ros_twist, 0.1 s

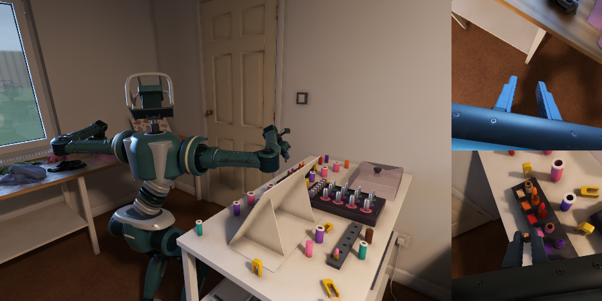R 483 -519 147, 56 -29 -78, -46 -89 0, 14. L 145 649 139, -2 50 -86, 100 4 0, 33. Base. Camera -849 -813 603, 85 43 -30, 44 -90 -3

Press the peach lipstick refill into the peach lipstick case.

right_twist: {linear: {x: 0.191, y: -0.136, z: 0.056}, angular: {x: 0.00, y: 0.00, z: 0.00}}
right_gripper: {position: 0.007}
left_twist: {linear: {x: 0.000, y: 0.000, z: 0.000}, angular: {x: 0.00, y: 0.00, z: 0.00}}
left_gripper: {position: 0.033}
cmd_vel: {linear: {x: 0.000, y: 0.000}, angular: {z: 0.00}}
